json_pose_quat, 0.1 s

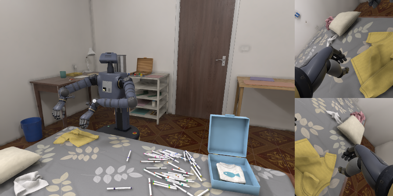R 588 -121 198, -3 0 -100, 98 20 -3, 31, tips 15 24 124, 21 70 125, 4 70 125, -12 71 121, -28 73 109. L 545 109 146, 8 0 -100, -98 18 -8, 22, tips 15 -29 124, 21 -66 125, 4 -67 125, -12 -66 122, -28 -69 110. Base. Camera 1508 1233 791, -84 -46 -28, -48 88 0
{"right": {"position": [0.588, -0.121, 0.198], "rotation": [0.010, -0.632, -0.775, 0.011], "gripper": 0.031, "thumb": [0.015, 0.024, 0.124], "index": [0.021, 0.070, 0.125], "middle": [0.004, 0.070, 0.125], "ring": [-0.012, 0.071, 0.121], "little": [-0.028, 0.073, 0.109]}, "left": {"position": [0.545, 0.109, 0.146], "rotation": [0.028, -0.641, 0.767, -0.026], "gripper": 0.022, "thumb": [0.015, -0.029, 0.124], "index": [0.021, -0.066, 0.125], "middle": [0.004, -0.067, 0.125], "ring": [-0.012, -0.066, 0.122], "little": [-0.028, -0.069, 0.110]}, "base": [0.000, 0.000, 0.000]}

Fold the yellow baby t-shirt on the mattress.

{"right": {"index": [0.021, 0.071, 0.125], "ring": [-0.012, 0.072, 0.121]}, "left": {"position": [0.564, 0.106, 0.147], "rotation": [0.007, -0.638, 0.770, -0.008], "gripper": 0.023, "thumb": [0.015, -0.028, 0.124], "index": [0.021, -0.065, 0.125], "middle": [0.004, -0.066, 0.125], "little": [-0.028, -0.068, 0.110]}}
